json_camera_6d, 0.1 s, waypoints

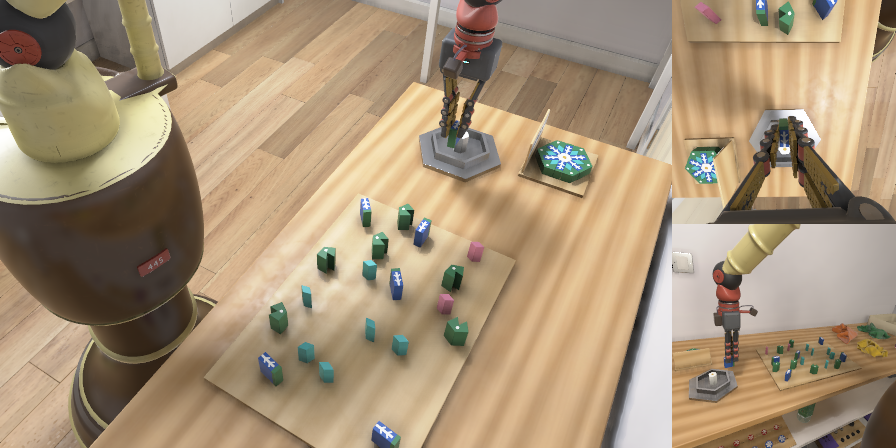R 227 -188 1066, -1 68 73, -88 -36 32, 13. Camera 773, 1 -68 -74
{"arm": {"position": [0.227, -0.188, 1.066], "rotation": [-0.483, 0.641, -0.596, -0.875, -0.359, 0.324], "gripper": 0.013}}

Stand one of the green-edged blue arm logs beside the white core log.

{"arm": {"position": [0.238, -0.198, 1.085], "rotation": [-0.493, 0.641, -0.587, -0.870, -0.364, 0.333], "gripper": 0.000}}
